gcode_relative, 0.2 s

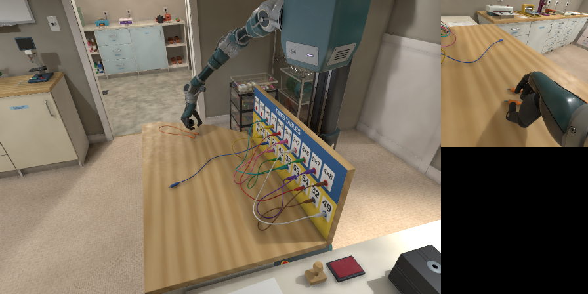R 270 -480 34, -17 48 -86, 94 35 1, 12, tips 17 28 106, 17 66 108, 6 44 74, -10 40 66, -22 39 59. Base. Camera 771 601 689, -43 -72 -55, -85 53 -4

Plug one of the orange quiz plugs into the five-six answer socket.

G91 G1 X0.1 Y0.5 Z-4.3 A0.0 B0.0 C0.0 S11.8
